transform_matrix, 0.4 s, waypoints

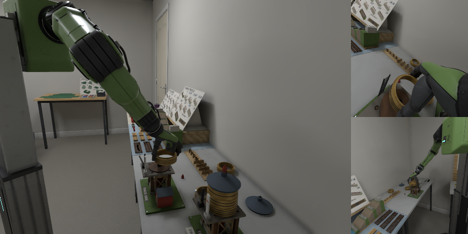R 300 -411 160, 5 11 -99, 93 -36 1, 90, tips 15 -6 124, 23 99 125, 6 100 125, -10 43 56. Base. Camera -264 -889 524, 77 59 -26, 61 -79 3
matrix: 0.357 0.933 0.053 0.300 0.927 -0.361 0.107 -0.411 0.118 0.011 -0.993 0.160; gripper: 0.090; thumb: 0.015 -0.006 0.124; index: 0.023 0.099 0.125; middle: 0.006 0.100 0.125; ring: -0.010 0.043 0.056
base: 0.000 0.000 0.000

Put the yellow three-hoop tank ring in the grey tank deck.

matrix: 0.295 0.955 0.039 0.281 0.945 -0.298 0.135 -0.400 0.140 -0.003 -0.990 0.146; gripper: 0.076; thumb: 0.014 0.009 0.126; index: 0.022 0.090 0.126; middle: 0.007 0.094 0.125; ring: -0.010 0.042 0.056
